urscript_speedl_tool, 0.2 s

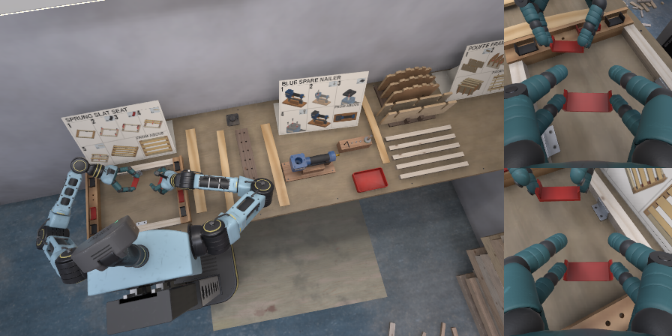R -422 1289 374, -76 62 19, 24 0 97, 41, tips 19 -29 131, 19 28 131, -19 34 132, -19 -33 132. L -523 1267 359, 79 59 -17, -21 0 -98, 41, tips 19 29 131, 19 -29 131, -19 -34 132, -19 33 131. Base. Camera 1400, 1 95 32, 100 -1 0

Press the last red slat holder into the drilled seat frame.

speedl(in_tool([-0.030, 0.026, -0.031, 0.38, -0.01, -0.31]), a=5) # right
rq_move(163) # right
set_thumb([0.000, 0.000, 0.000]) # right
set_index([0.000, 0.000, 0.000]) # right
set_middle([0.000, 0.000, 0.000]) # right
set_ring([0.000, 0.000, 0.000]) # right
speedl(in_tool([-0.147, 0.082, -0.144, 0.44, -0.01, -0.31]), a=5) # left
rq_move(162) # left
set_thumb([0.000, 0.000, 0.000]) # left
set_index([0.000, 0.000, 0.000]) # left
set_middle([0.000, 0.000, 0.000]) # left
set_ring([0.000, 0.000, 0.000]) # left
set_base([0.000, 0.000, 0.00])
